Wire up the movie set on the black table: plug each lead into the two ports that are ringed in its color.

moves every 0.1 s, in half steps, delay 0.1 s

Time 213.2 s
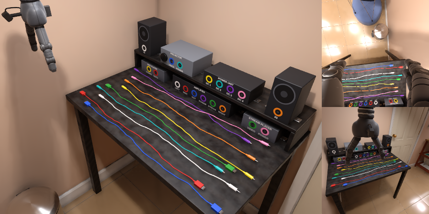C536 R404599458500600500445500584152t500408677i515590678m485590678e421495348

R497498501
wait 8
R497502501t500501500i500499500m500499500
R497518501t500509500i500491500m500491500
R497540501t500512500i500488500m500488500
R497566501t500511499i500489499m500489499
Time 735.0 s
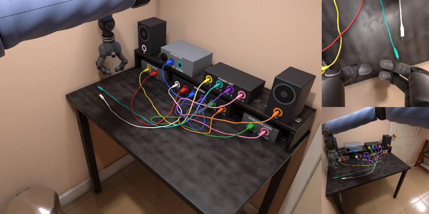C536 R439671558500600508406503465019t500479658i515520660m485520660e481544459

R451496474496462502500e490496510
R454500471496462502500e490500510
R457504471499464502500e492498507
R460508473499468502500e491502508
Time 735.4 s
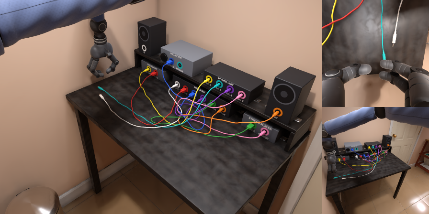C536 R427672552497600506422501438019t500479658i515520660m485520660e479541460

R465512480497476500500
R479520488497486500500
R492522494500494500500
R498510496
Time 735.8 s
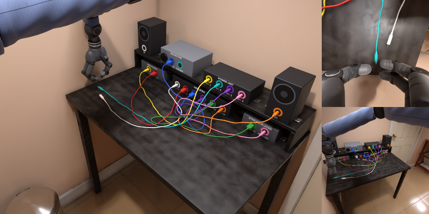C536 R423677549497600504430500428019t500479658i515520660m485520660e477542462

hold
hold
R497496498
hold
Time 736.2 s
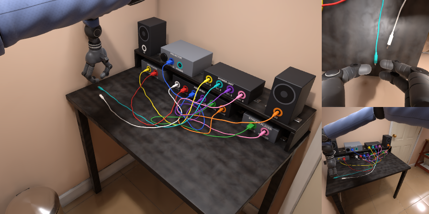C536 R423677549496600504430500428019t500479658i515520660m485520660e478542462

hold
hold
R505510494499500502500
R509526489
R511540486498500503500
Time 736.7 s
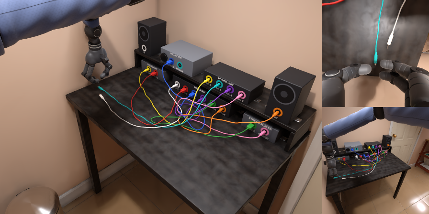C536 R423678549496600504430500428019t500479658i515520660m485520660e478543462

R511546486
R509540489499500502500
R502528494
R498520496
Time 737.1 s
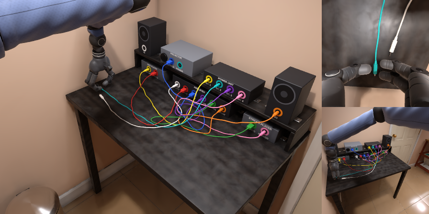C536 R426689546494600502430497428019t500479658i515520660m485520660e478549462

R497514498
Re493504509
R500500497
hold
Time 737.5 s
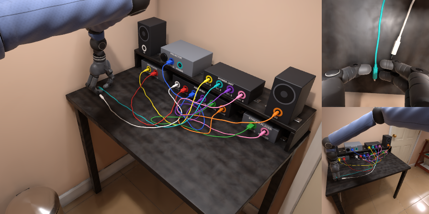C536 R425692546494600502430497428019t500479658i515520659m485520660e477550462

Rt500503499i500498500m500498499
R498498499t500506497i500495498m500495498
Rt500507497i500494498m500494498
Rt500497502i500502502m500501502
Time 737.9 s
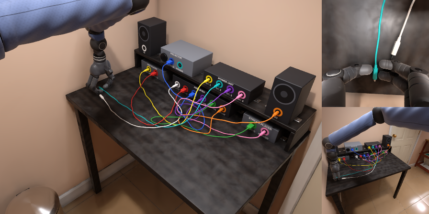C536 R426692546494600502430497428011t500483656i515517658m485517658e477550462

Ri500504502m500503502
Ri500505503
Ri500504502
Rt500498501m500501500
Ri500503502
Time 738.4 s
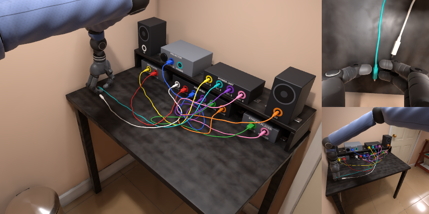C536 R426692546494600502430497428018t500479658i515519660m485519660e477550462

Rt500498501
Ri500503502
R496498499
hold
Rt500499501i500503502
R498500499i500503502
hold
Ri500503502
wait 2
Rt500505500i500496501m500495500
Ri500495500
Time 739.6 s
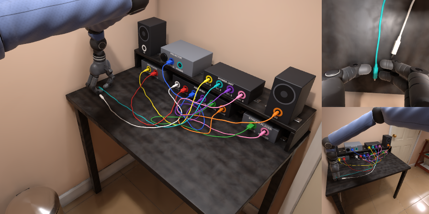C536 R425692546494600502430497428018t500479659i515520660m485519660e477550462

Rm500495500
Rt500503500i500495500m500495500
Rt500503500i500496500m500495500
Ri500496501m500499500
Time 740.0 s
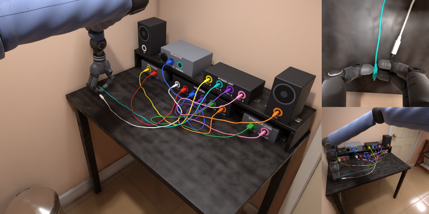C536 R425692547494600502430497428008t500484658i515514659m485514660e477550462

Rt500498501i500496501m500501500
Rt500503498i500497499m500496498
Rt500513492i500491494m500487493
Rt500521486i500485490m500481489
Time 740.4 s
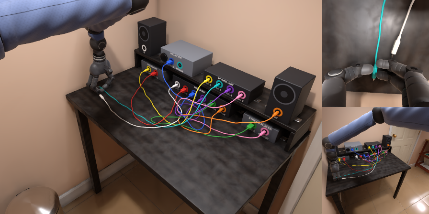C536 R425692546494600502430497428004t500485658i515511659m485512660e477550462

R498494499t500522485i500483489m500480488
R498486499
R497478498t500522485i500483490
R497470498i500483490m500480488
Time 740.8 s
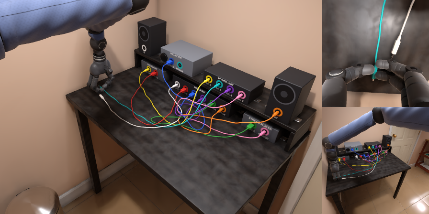C536 R425690547494600502430497428001t500487658i515510658m485511660e478549462

R500468497
R500472497
R500480497
hold
